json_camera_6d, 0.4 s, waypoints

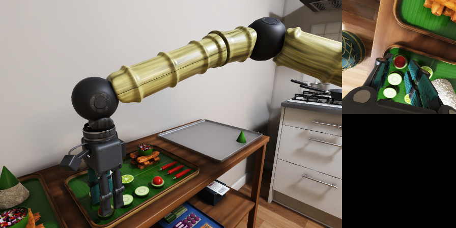R -148 193 435, 0 96 27, -69 -19 70, 39. Camera 1195, 0 -97 -26
{"arm": {"position": [-0.148, 0.193, 0.435], "rotation": [-0.724, 0.185, -0.664, -0.690, -0.192, 0.698], "gripper": 0.039}}

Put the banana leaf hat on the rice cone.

{"arm": {"position": [-0.040, 0.136, 0.523], "rotation": [-0.725, 0.184, -0.664, -0.689, -0.192, 0.699], "gripper": 0.059}}
